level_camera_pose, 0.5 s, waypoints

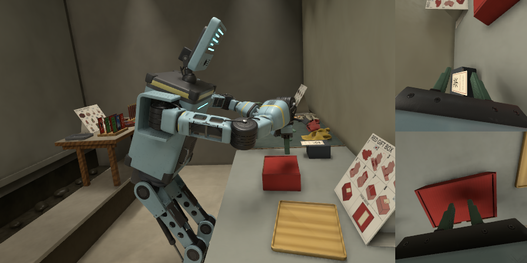R 362 398 1191, 0 100 0, -26 0 -97, 30. L 488 418 1509, 52 40 -75, -33 91 26, 47. Base. Camera 546, -2 22 98, 99 11 0
R591600548500600500474500403030 L622605627552540425467591526047 B500500500

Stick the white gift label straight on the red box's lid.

R591599548500600500474500403030 L630608639559532426463592510047
